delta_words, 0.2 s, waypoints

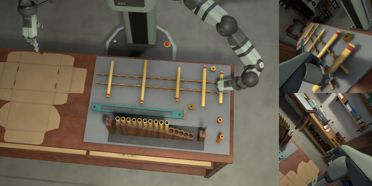R -430 1130 619, 0 100 0, -10 0 -100, 60, tips 13 -11 103, 13 88 104, 5 37 63, -9 34 56. L 322 1628 592, 0 100 0, 99 0 -11, 5, tips 13 -27 104, 13 -53 105, 5 -37 60, -8 -34 54. Base. Camera 1664, -5 94 33, 100 5 0

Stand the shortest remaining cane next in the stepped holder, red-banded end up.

R right 0 tipaway 0 close 1t500500500i500501500m500500500r500500500 L up 10 close 5t501490497i501507498m500500497r500500498 B500500500
